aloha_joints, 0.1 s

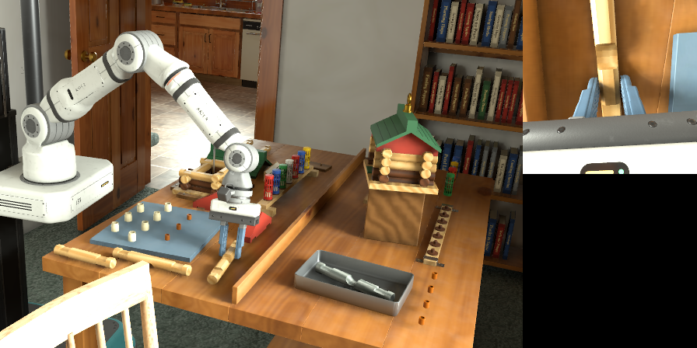R joints 15 49 82 -20 47 -91, 670 -223 17, 0 -26 -97, -100 1 0, 27. Torso joints 417. Base. Camera 1018 -1492 654, -21 93 -32, 97 24 6
[0.265, 0.854, 1.426, -0.347, 0.824, -1.596, 0.24, 0.417, 0.000, 0.000, 0.000]

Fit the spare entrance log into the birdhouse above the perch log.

[0.265, 0.854, 1.425, -0.346, 0.826, -1.594, 0.00, 0.417, 0.000, 0.000, 0.000]
